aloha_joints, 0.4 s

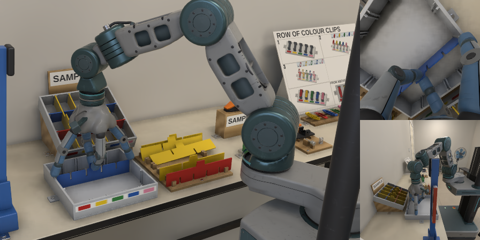R joints -31 -11 28 94 0 59 42, 512 363 55, 0 0 -100, 100 0 0, 0, tips 0 -7 157, 98 0 156, 0 9 157, -98 0 156. Torso joints 510. Camera -513 776 636, 78 -50 -39, -52 -85 5
[-0.542, -0.186, 0.488, 1.637, -0.002, 1.022, 0.734, 0.00, 0.000, -0.007, 0.157, 0.098, 0.000, 0.156, 0.000, 0.009, 0.157, -0.098, 0.000, 0.156, 0.510]

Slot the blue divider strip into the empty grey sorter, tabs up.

[-0.542, -0.187, 0.490, 1.637, -0.001, 1.021, 0.734, 0.04, 0.000, -0.012, 0.157, 0.098, 0.000, 0.157, 0.000, 0.014, 0.157, -0.098, 0.000, 0.155, 0.510]
